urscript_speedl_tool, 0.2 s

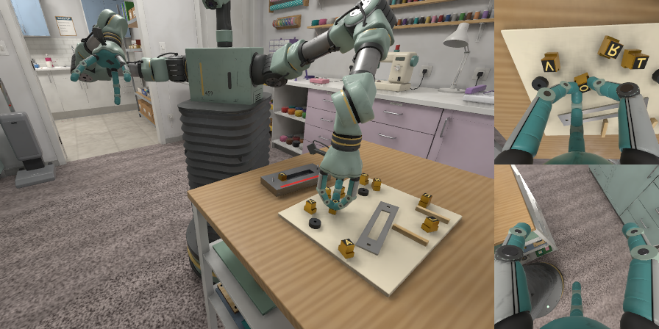R -429 96 767, 8 73 -68, -92 31 22, 142, tips 0 -82 147, 71 41 147, -71 41 147. L 211 342 489, -1 100 0, 45 0 89, 9, tips 0 26 146, 5 -1 145, -5 -2 146. Base. Camera 1166, 0 43 90, 100 1 0

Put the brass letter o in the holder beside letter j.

speedl(in_tool([0.000, 0.000, 0.000, 0.00, 0.00, 0.00]), a=5) # right
rq_move(0) # right
set_thumb([0.000, 0.000, 0.000]) # right
set_index([0.000, 0.000, 0.000]) # right
set_middle([0.000, 0.000, 0.000]) # right
speedl(in_tool([0.002, 0.001, -0.073, 0.00, 0.00, 0.04]), a=5) # left
rq_move(220) # left
set_thumb([0.000, 0.000, 0.000]) # left
set_index([0.000, 0.000, 0.000]) # left
set_middle([0.000, 0.000, 0.000]) # left
set_base([0.000, 0.000, 0.00])
